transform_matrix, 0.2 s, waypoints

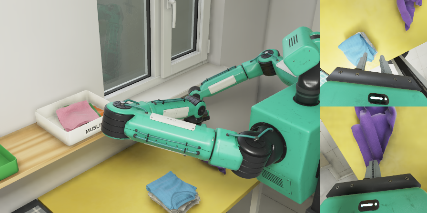R 629 -147 829, -20 4 -98, 20 98 -1, 2. L 417 132 974, 0 1 -100, -64 -77 -1, 38. Base. Camera -458 1077 1907, 65 -58 -49, -67 -75 0
right matrix: -0.959 0.205 -0.198 0.629 0.201 0.979 0.036 -0.147 0.201 -0.006 -0.980 0.829; gripper: 0.002
left matrix: 0.767 -0.642 -0.001 0.417 -0.642 -0.766 0.011 0.132 -0.007 -0.008 -1.000 0.974; gripper: 0.038
base: 0.000 0.000 0.000

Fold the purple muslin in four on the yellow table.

right matrix: -0.964 0.201 -0.175 0.644 0.199 0.980 0.028 -0.150 0.177 -0.008 -0.984 0.820; gripper: 0.000
left matrix: 0.767 -0.642 -0.001 0.416 -0.642 -0.766 0.011 0.132 -0.008 -0.008 -1.000 0.973
